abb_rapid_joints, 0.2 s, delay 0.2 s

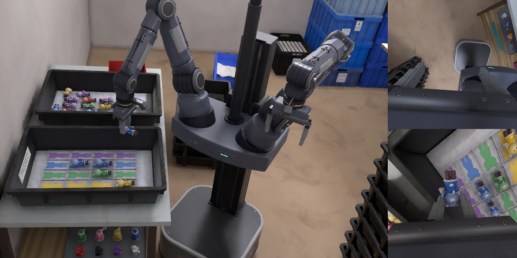R joints -2 12 -21 122 -22 43 -100, 341 -324 145, -1 -1 -100, 99 14 -1, 30. L joints -17 -13 -11 103 -22 91 6, 301 301 375, 0 0 -100, 0 -100 0, 110. Torso joints 518. Base. Camera 1458 532 1184, -73 -35 -59, -50 86 9
T_ROB_R: MoveAbsJ [-1.9,12.5,-21.2,121.7,-22.4,42.8,-100.4], vmax, fine, tool0;
T_ROB_R: g_MoveTo 29.9;
T_ROB_L: MoveAbsJ [-17.1,-12.6,-11.0,103.2,-22.4,91.4,6.3], vmax, fine, tool0;
T_ROB_L: g_MoveTo 110.0;
Set_torso [517.8];
Set_base [0.0,0.0,0.0];

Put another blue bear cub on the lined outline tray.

T_ROB_R: MoveAbsJ [3.3,29.5,-13.5,113.9,-22.2,33.4,-122.0], vmax, fine, tool0;
T_ROB_R: g_MoveTo 22.3;
T_ROB_L: MoveAbsJ [-17.1,-12.7,-11.0,103.2,-22.3,91.4,6.3], vmax, fine, tool0;
Set_base [-0.2,0.0,0.0];
